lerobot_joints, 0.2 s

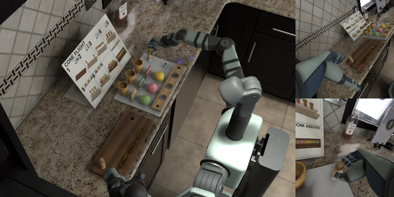R joints 118 59 50 70 41 5 -17, 635 -492 89, 35 28 -89, 63 -78 0, 37, tips 13 16 105, 18 65 105, 3 66 105, -10 65 102. L joints 167 81 56 107 84 -36 -64, 382 330 259, -14 -39 -91, -94 33 0, 81, tips 13 10 103, 18 -89 104, 3 -90 105, -11 -90 102. Torso joints 738. Base. Camera 64 819 1506, 25 -56 -79, -90 -43 2
{"right_j1.pos": 118.0, "right_j2.pos": 58.8, "right_j3.pos": 50.1, "right_j4.pos": 70.2, "right_j5.pos": 41.4, "right_j6.pos": 5.1, "right_j7.pos": -17.3, "right_grip.pos": 45, "right_thumb_x.pos": 12.8, "right_thumb_y.pos": 15.9, "right_thumb_z.pos": 104.6, "right_index_x.pos": 17.5, "right_index_y.pos": 64.6, "right_index_z.pos": 105.5, "right_middle_x.pos": 2.9, "right_middle_y.pos": 65.6, "right_middle_z.pos": 105.1, "right_ring_x.pos": -10.4, "right_ring_y.pos": 65.0, "right_ring_z.pos": 102.3, "left_j1.pos": 166.7, "left_j2.pos": 81.4, "left_j3.pos": 56.5, "left_j4.pos": 106.6, "left_j5.pos": 84.2, "left_j6.pos": -36.5, "left_j7.pos": -63.7, "left_grip.pos": 100, "left_thumb_x.pos": 12.6, "left_thumb_y.pos": 10.3, "left_thumb_z.pos": 103.3, "left_index_x.pos": 17.8, "left_index_y.pos": -89.0, "left_index_z.pos": 104.3, "left_middle_x.pos": 3.4, "left_middle_y.pos": -89.5, "left_middle_z.pos": 105.3, "left_ring_x.pos": -10.6, "left_ring_y.pos": -90.1, "left_ring_z.pos": 102.1, "t1.pos": 737.9, "forward.pos": 0.0, "left.pos": 0.0, "turn_left.pos": 0.0}

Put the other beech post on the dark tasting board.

{"right_j1.pos": 114.6, "right_j2.pos": 58.2, "right_j3.pos": 52.3, "right_j4.pos": 69.2, "right_j5.pos": 40.3, "right_j6.pos": 6.1, "right_j7.pos": -17.4, "right_grip.pos": 34, "right_thumb_x.pos": 12.7, "right_thumb_y.pos": 20.3, "right_thumb_z.pos": 103.6, "right_index_x.pos": 17.5, "right_index_y.pos": 61.5, "right_index_z.pos": 105.0, "right_middle_x.pos": 2.9, "right_middle_y.pos": 62.8, "right_middle_z.pos": 104.6, "right_ring_x.pos": -10.4, "right_ring_y.pos": 63.8, "right_ring_z.pos": 102.3, "left_j1.pos": 166.8, "left_j2.pos": 81.4, "left_j3.pos": 56.5, "left_j4.pos": 106.6, "left_j5.pos": 84.3, "left_j6.pos": -36.5, "left_j7.pos": -63.7, "left_grip.pos": 100, "left_thumb_x.pos": 12.6, "left_thumb_y.pos": 10.3, "left_thumb_z.pos": 103.3, "left_index_x.pos": 17.8, "left_index_y.pos": -89.0, "left_index_z.pos": 104.3, "left_middle_x.pos": 3.4, "left_middle_y.pos": -89.5, "left_middle_z.pos": 105.3, "left_ring_x.pos": -10.6, "left_ring_y.pos": -90.1, "left_ring_z.pos": 102.1, "t1.pos": 737.6, "forward.pos": 0.0, "left.pos": 0.0, "turn_left.pos": 0.0}
